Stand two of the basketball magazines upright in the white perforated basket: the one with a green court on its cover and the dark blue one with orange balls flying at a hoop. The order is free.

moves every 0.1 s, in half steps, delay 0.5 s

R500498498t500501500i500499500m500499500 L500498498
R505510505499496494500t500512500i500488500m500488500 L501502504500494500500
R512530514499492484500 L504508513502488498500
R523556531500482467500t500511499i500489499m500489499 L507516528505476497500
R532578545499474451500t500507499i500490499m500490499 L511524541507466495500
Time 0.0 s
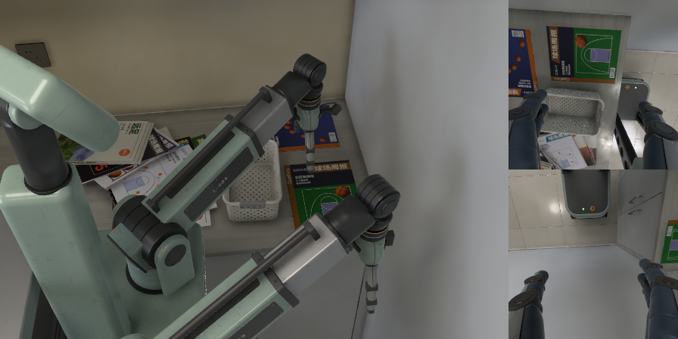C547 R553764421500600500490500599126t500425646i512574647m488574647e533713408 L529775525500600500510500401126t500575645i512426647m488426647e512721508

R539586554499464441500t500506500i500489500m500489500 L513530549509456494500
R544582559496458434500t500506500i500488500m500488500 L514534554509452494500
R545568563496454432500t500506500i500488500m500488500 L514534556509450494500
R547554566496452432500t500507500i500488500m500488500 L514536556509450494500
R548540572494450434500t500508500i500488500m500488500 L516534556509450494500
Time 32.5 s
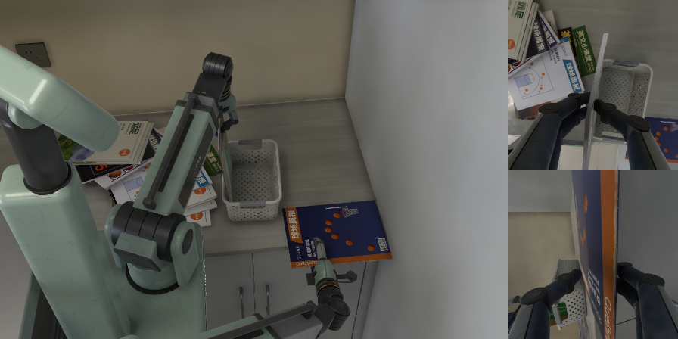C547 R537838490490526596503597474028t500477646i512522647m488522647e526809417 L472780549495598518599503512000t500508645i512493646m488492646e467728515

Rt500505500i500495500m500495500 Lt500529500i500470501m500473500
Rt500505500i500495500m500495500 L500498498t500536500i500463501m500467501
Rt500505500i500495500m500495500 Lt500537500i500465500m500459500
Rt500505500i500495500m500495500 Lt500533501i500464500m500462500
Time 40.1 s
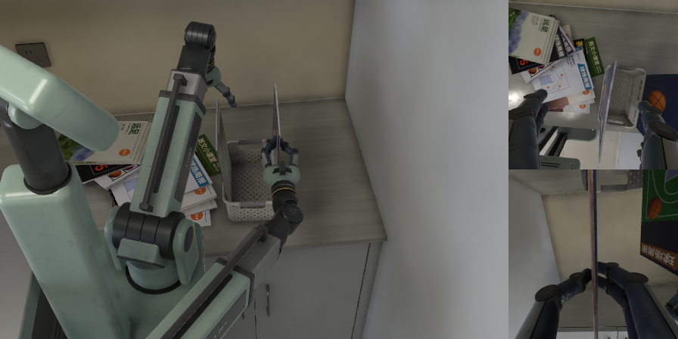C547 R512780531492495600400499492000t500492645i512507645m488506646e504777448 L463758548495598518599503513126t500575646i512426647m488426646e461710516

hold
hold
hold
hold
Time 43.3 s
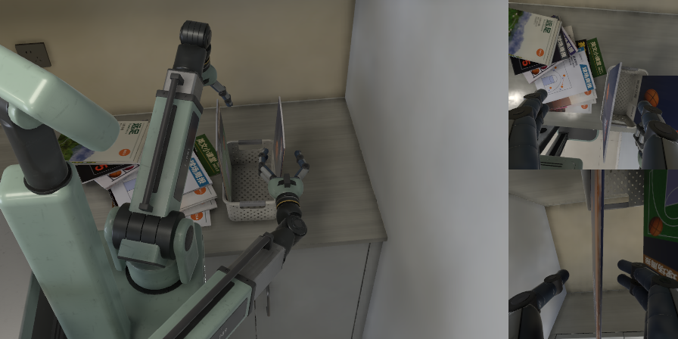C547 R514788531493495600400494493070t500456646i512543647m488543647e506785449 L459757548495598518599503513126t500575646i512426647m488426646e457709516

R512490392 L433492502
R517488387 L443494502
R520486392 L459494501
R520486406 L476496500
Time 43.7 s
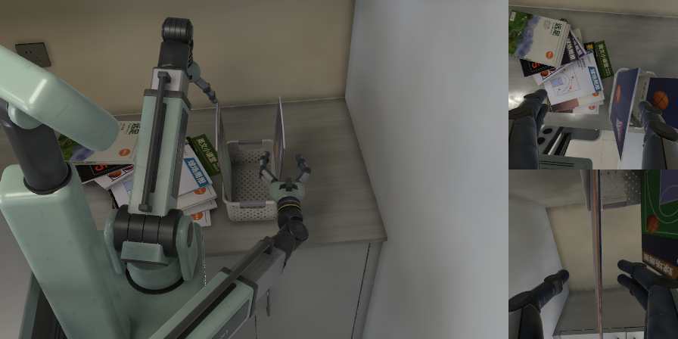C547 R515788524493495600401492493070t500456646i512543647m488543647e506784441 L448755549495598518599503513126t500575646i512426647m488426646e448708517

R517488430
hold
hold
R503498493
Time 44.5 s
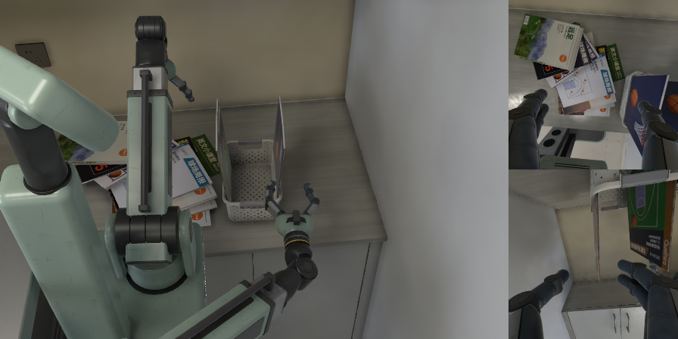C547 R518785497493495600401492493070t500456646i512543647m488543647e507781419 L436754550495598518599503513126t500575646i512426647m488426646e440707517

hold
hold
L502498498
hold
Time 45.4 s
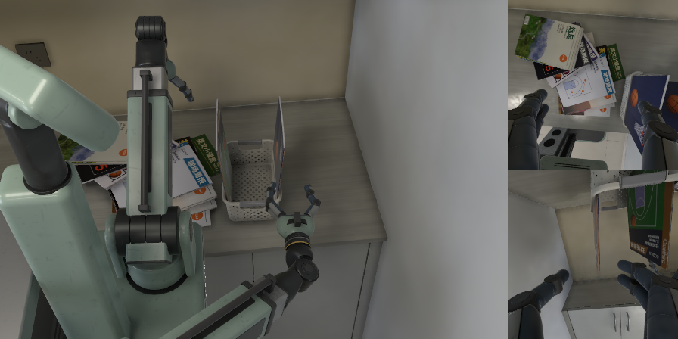C547 R519785497493495600401492493070t500456646i512543647m488543647e507781419 L436754550495598518599503513126t500575646i512426647m488426646e440707517

done
